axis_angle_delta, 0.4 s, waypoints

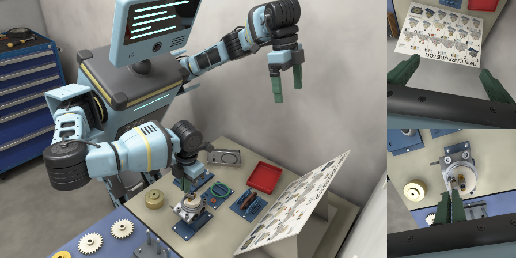R 462 -127 158, -1 0 -100, 100 -1 -1, 5. L 622 125 473, 32 0 -95, 0 100 0, 110. Base. Camera 894 -598 833, -54 62 -57, 74 67 3

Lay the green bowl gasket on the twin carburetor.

right position: 0.6 7.6 -2.8; rotation: -0.01 0.02 1.00 0.5; gripper: 6.4
left position: 0.0 0.1 0.0
base: 0.0 0.0 0.0
